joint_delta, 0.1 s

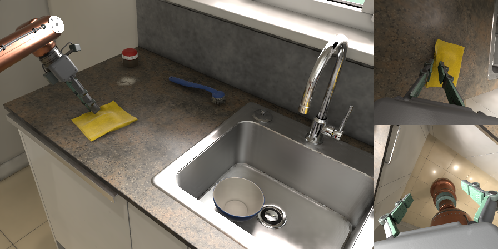R joints 107 39 -72 83 -73 98 -112, 510 14 1150, 0 0 -100, 0 -100 0, 138. L joints 166 135 -147 37 99 -82 -28, 252 940 943, 49 -6 -87, 50 -80 34, 18. Torso joints 390. Camera 443 2 1580, 10 79 -61, 99 -9 4

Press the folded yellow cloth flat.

L462504516537491522512500
